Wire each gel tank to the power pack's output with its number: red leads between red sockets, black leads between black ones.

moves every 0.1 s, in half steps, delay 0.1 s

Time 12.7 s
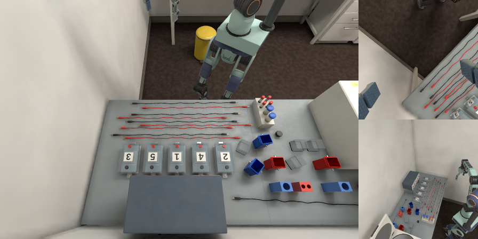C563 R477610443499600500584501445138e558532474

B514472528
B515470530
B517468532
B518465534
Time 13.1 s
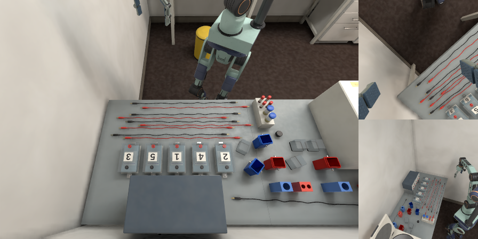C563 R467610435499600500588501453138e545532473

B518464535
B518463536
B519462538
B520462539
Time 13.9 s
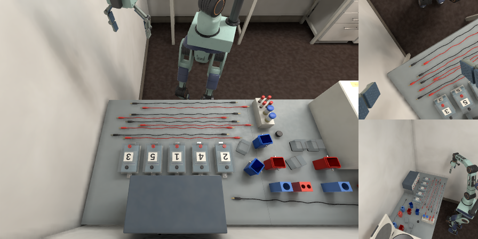C563 R447610410499600500596501474138e514532464

B519464537
B518465536
B517467533
B516469531
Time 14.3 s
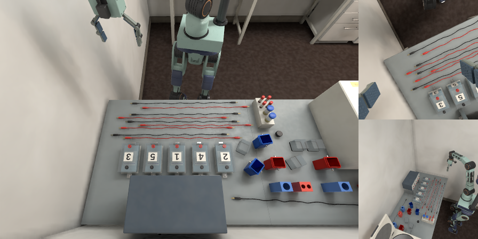C563 R439610397499600500599501484138e500533458

B515470529
B513472527
B512475525
B511478522
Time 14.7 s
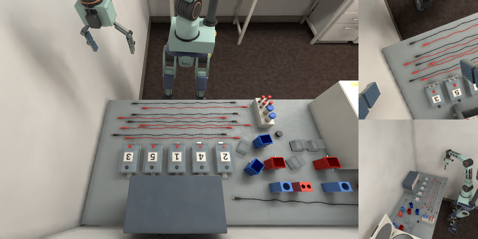C563 R433610385499600500600501493138e490533452

B510481519
B508485515
B506488512
B504491509
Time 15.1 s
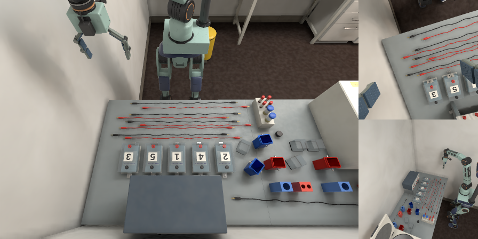C563 R431610378499600500600501498138e484533448

B502494506
hold
hold
hold
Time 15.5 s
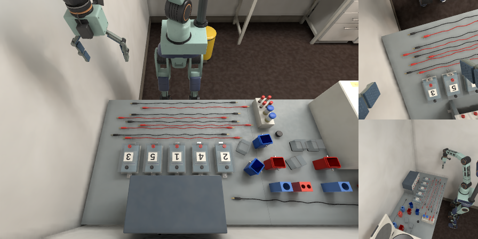C563 R430610376499600499600501500138e483533447

hold
hold
R500502500
R500508500e500508500
R500518500e500518500
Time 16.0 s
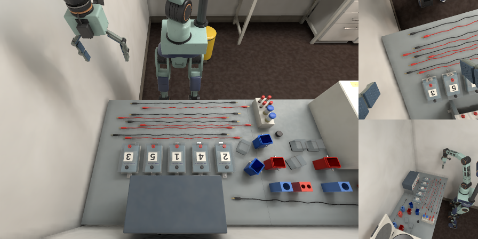C563 R430610376499600499600501500138e483533447

R500526500e500528500
R500534500e500536500
R500542500e500542500
R500548500e500542500
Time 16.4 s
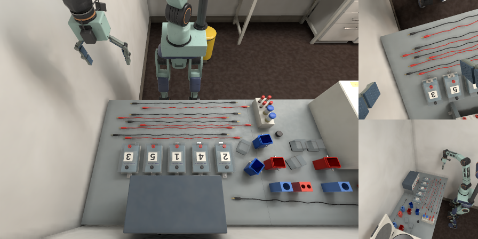C563 R430617376499600499600501500138e483540447

R500552500e500540500
R500546500e500540500
R500540500e500540500
R500540500e500540500
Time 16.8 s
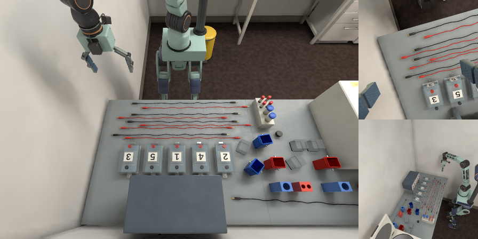C563 R430627376499600499600501500138e483549447

R500540500e500540500
R500540500e500540500
R500538500e500540500
R500538500e500540500
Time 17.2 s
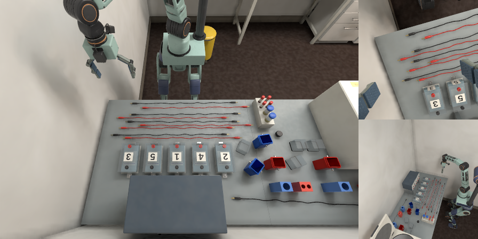C563 R430636376499600499600501500138e483558447

R500540500e500540500
R500540500e500542500
R500542500e500542500
R500540500e500540500
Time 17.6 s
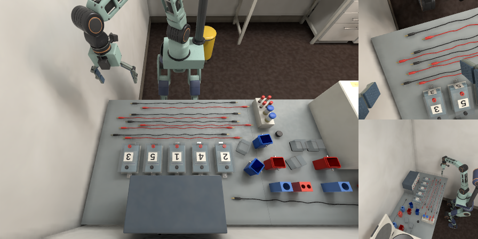C563 R430644376499600499600501500138e483567447

R500540500e500540500
R500540500e500540500
R500540500e500540500
R500540500e500540500
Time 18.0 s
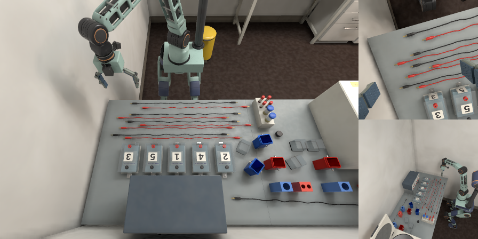C563 R430653376499600499600501500138e483575447

R500540500e500540500
R500540500e500540500
R500538500e500540500
R500538500e500540500
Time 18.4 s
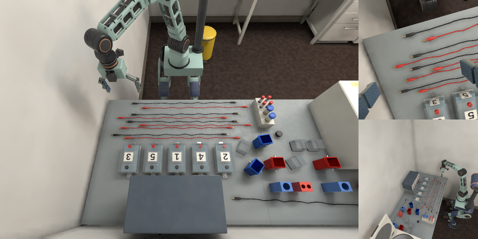C563 R430662376499600499600501500138e483584447

R500538500e500540500
R500540500e500540500
R500540500e500540500
R500538500e500540500
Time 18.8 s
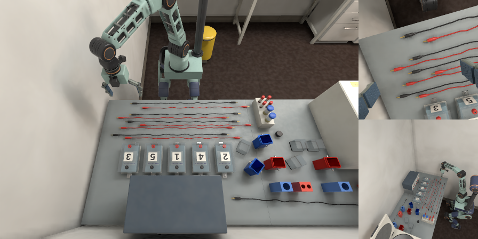C563 R430671376499600499600501500138e483593447

R500532500e500540502
R500522500e500534502
R500512502e500520502
R500504500
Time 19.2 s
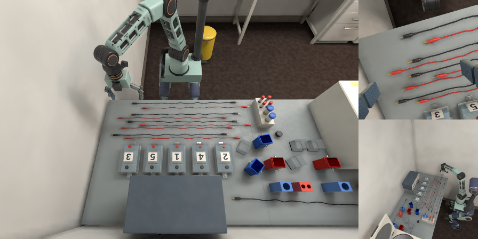C563 R430677376499600499600501500138e483600447

hold
hold
hold
R502504489505490503492
R506506477510478509479
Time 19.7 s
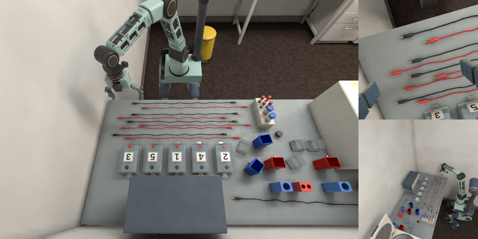C563 R430677376499600500600501500138e482600446

R510510464513468514500
R511510460515462516476
R513512455519458517500
R510512452520454521477
